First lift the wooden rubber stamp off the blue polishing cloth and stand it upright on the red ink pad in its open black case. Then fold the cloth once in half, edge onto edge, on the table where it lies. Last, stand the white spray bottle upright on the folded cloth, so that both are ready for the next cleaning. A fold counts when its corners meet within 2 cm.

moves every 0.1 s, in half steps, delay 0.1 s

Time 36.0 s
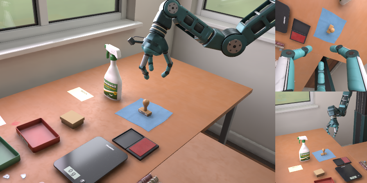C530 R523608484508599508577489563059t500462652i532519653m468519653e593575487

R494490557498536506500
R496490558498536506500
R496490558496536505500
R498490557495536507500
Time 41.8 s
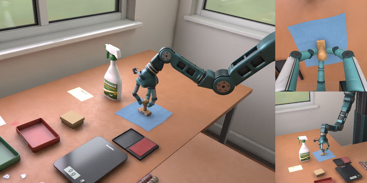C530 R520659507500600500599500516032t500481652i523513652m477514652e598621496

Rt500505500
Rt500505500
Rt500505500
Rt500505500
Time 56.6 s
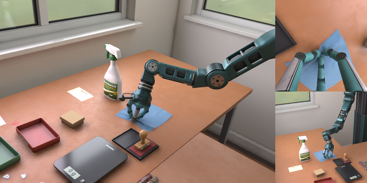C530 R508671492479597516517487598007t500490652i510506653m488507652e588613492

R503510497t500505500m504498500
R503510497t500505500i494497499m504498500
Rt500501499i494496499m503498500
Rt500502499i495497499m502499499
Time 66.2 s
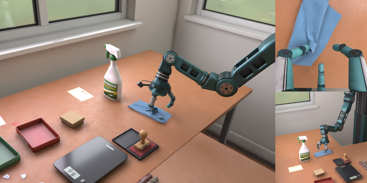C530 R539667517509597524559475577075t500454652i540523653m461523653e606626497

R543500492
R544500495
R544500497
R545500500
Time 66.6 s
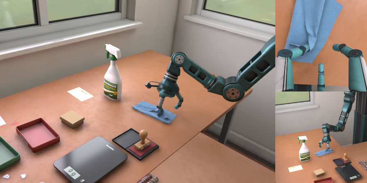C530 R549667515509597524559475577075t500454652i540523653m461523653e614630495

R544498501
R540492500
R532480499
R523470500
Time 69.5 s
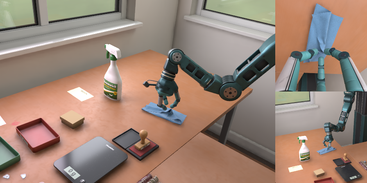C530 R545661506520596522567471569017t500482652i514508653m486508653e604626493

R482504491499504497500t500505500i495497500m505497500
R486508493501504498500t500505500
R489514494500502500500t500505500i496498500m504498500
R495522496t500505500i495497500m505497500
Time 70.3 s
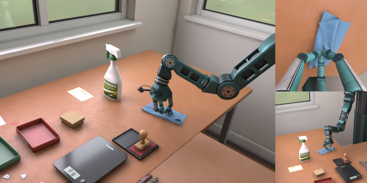C530 R541668503522595521568470567000t500492654i507504654m493504654e603625492

R502516501i492496496
R500510500t500509495i488493493m512493493
R500506500t500513493i483490489m517490489
R500504500
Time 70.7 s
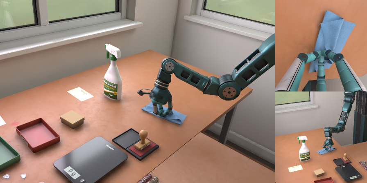C530 R541671503522595521568470567000t500493653i506504654m494504654e604625492

hold
hold
R503502503493502506500t500510494i486492490m515491490
R506502507487502512500t500503497i494496494m506496494
R508502507487500512500t500495499i503502498m497502498
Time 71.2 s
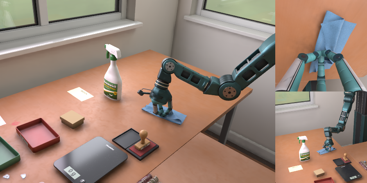C530 R541671503519597517570474567000t500493652i506504653m494503654e606627493

R508502507490500511500t500498500i501501499m498501499
R506502507493500508500t500493501i505503500m494503500
R504500506493500506500i504502501m496502501
R504502506t500487501i508504500m493504500
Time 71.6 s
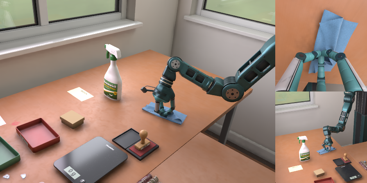C530 R542671505512599510571484569006t500489651i510506652m490506652e610629495

R507502505497500503500t500492501i503502500m497502500
R507502505497500503500t500487501i506504500m494504500
R505502504497500503500i504502500m496502500
R505502504t500488501i506504500m494503500
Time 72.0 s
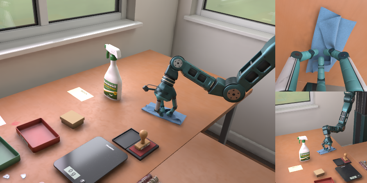C530 R543671506509599508571488569022t500479651i516509652m484509652e612629495

R505502504497500501500t500490501
R505504504497500501500t500490501i505503500m495503500
R505504504t500491501i505503500m495503500
R505502504499498502500t500491501i505503500m495503500
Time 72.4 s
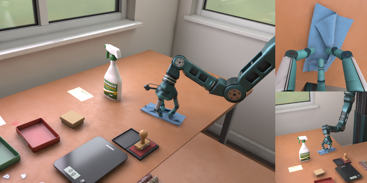C530 R544671507507600506572491569036t500470651i521512652m479512652e613630496

R505504504t500491501i505503500m494503500
R504504506498500499500t500493501
R504504506t500493501i505503500m495503500
R505504504500500500500
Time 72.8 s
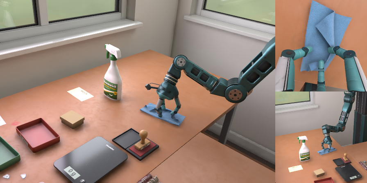C530 R545671508506600504571493570050t500462652i527515652m473515652e614630496

R505504504t500494501i505503500m495503500
R505504504500500500500m497502500
R505504504t500494501i504503500m495503500
R505504504500500500500t500496501m497502500
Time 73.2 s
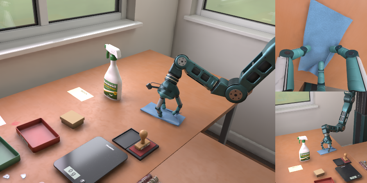C530 R546671508505600504571494570060t500458652i532518652m469518652e615631496

R505504504t500494501i504503500m496503500
R505504504
R507504505t500495500i504503500m496502500
R507504505t500496500m497502500
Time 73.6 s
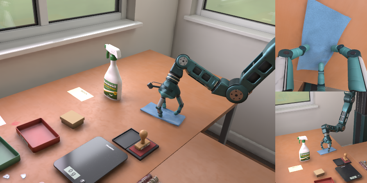C530 R547670509504600504571495570070t500454653i536521652m464521652e616631497

R505504504498500499500t500495500i504502500m496503500
R505504504i504502500m496502500
R505504504t500495500i505503500m495503500
R505502504
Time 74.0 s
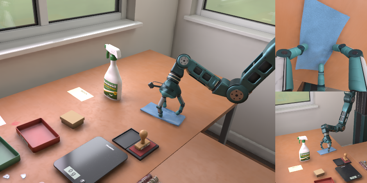C530 R548671510503600502572496570079t500449653i540523652m460523652e617631497

R505502504t500495499i504502500m496502500
R505502504i503502500m497502500
R505502504t500496500i504502500m496502500
R505502504500500500500t500496500i504502500m496502500
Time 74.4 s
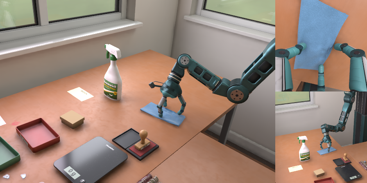C530 R549671511504600502572496570090t500444652i544526652m456526652e618632497

R505502504i504502500m496502500
R504502506t500496500i504502500m496502500
R504502506m497502500
R505500504t500496501i504502500m496502500
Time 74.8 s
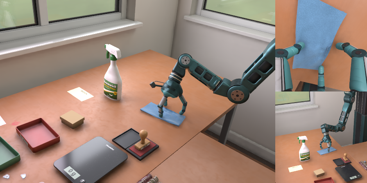C530 R550671512503600502572496570100t500439652i549528652m451528652e618632498

R505500504t500498501
R505502504500500500500t500497500i505503500m496503500
R505502504t500499500i502501500m498501500
R505502504t500496500i505503500m495503500
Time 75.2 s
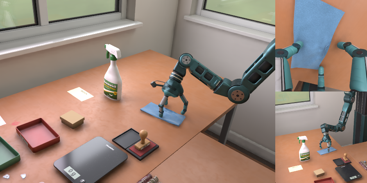C530 R551671513503600502572497570109t500434652i553531652m447530652e619632498

R505502504t500500501i502501500m498501500
R504502506t500496500i505503500m495503500
R504502506t500499500i502501500m498501500
R505502504t500495500i505503500m495503500
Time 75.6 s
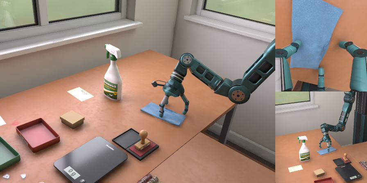C530 R552671514503600502572497570117t500431652i557533652m443533653e620632498

R503502503t500499500i501501500m498501500
R503500503500500500500t500495500i505503500m494503500
R503500503
R503492503i504502500
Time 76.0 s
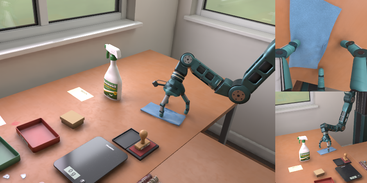C530 R553671515503600501572497570127t500426652i561535652m439535653e620632498

R501480503
R499466502t500501500
R500458500t500502500
R498460499t500502500
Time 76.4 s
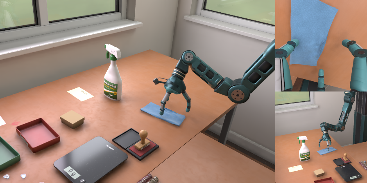C530 R553666515503600502572497570131t500425652i563537652m437537653e619632499

R498466499t500502500
R500480500
hold
hold
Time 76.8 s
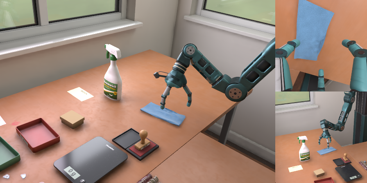C530 R553660515503600502572497570130t500427652i563537652m437537653e617631500

hold
R498504506503500497500
R493510512504500495500
R490518522507500492500
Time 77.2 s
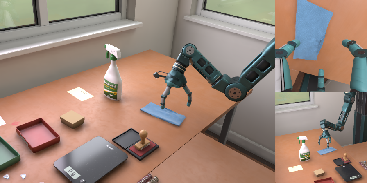C530 R553661516505600503571494570130t500427652i563537652m437537653e616630500

R487524529510500491500
R489526524509500493500
R494522517506500496500
R497520508
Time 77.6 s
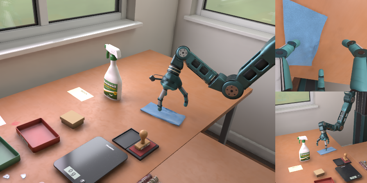C530 R551666521510599509571486569130t500427652i563537652m437537653e613629501

R499518504
R497512501500500500500
R495506502
R487502506
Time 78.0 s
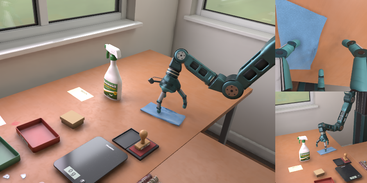C530 R550669522511599509571486569130t500427652i563537652m437537653e613629501

R482502508
R476500513
R472500513
R469502514
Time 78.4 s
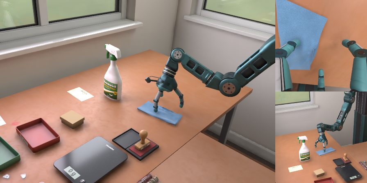C530 R545669524511599509571486569130t500427652i563537652m437537653e609626504

R469500514
R471500515
R474500512
R479496509
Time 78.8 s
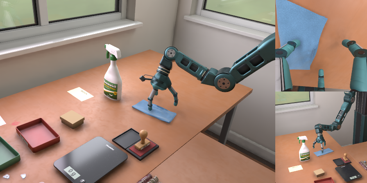C530 R539669527511599509571486569130t500427652i563537652m437537653e603622506

R487488506
R492474504
R497462501
R500464500
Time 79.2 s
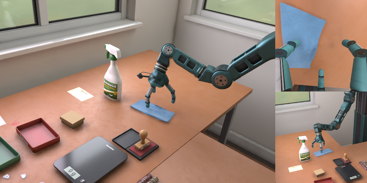C530 R537664528510599509571486569130t500427652i563537652m437537653e601620507

R500474500
R500486500
hold
hold
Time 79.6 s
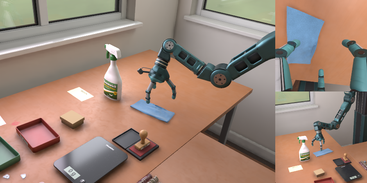C530 R537660528511599509571486569130t500427652i563537652m437537653e600619508

R498498499503500503500t500503500i498499500m502499500
R494494500506498507500t500503501i496498501m504498501
R488492498510496512500t500507502i491495502m509495502
R482488498513496517500t500500501i499499500m501499500
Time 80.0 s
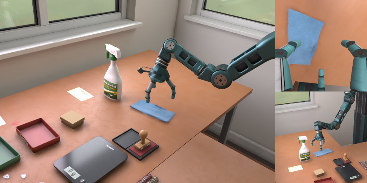C530 R535659528505599514571487570122t500431653i559534653m440534653e601621506

R477486498517496523500t500503500i494497500m505497500
R474484497520494527500t500498499i503502499m497502499
R474482497519494528500
R474482497519494528500m496502499
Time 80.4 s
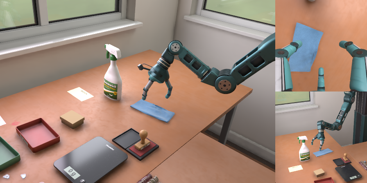C530 R529655528486595527570491571121t500431653i559534653m441534653e606625502

R474484497522494527500
R473484499522494527500
R473484499521494529500
R473486499521494529500
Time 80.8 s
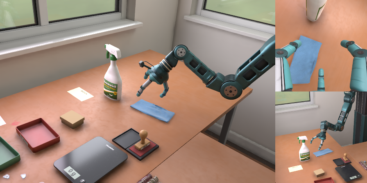C530 R523652528465585540569494572124t500430653i560535653m439535652e611629497

R474490497519494528500
R472494496519494528500
R473498499522494527500
R473498499522494527500
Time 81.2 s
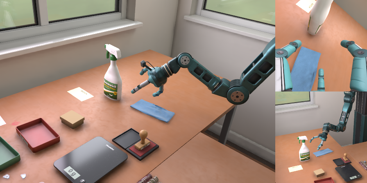C530 R516649528447569550566497575124t500430653i560535653m439535652e617632494

R473498499521494529500
R473498499521494529500
R473500499521494529500
R471498498519494528500
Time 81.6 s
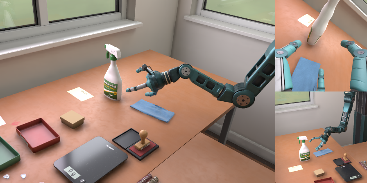C530 R509648527432547557563499577124t500430653i560535653m439535652e622634491

R475498497519494524500
R479498499516496521500
R485500501512498515500
R491500501507498511500
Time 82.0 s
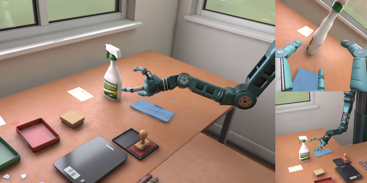C530 R505648527425529559561499579124t500430653i560535653m439535652e623634491

hold
R500500500
hold
hold
R492502505t500498500i502501500m499501500
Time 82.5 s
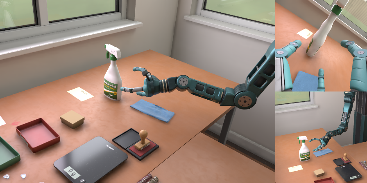C530 R504648527424527559561500579124t500430653i560535653m439535652e623634491

R483504513
R471508521
R462512529502500501500
R458514533
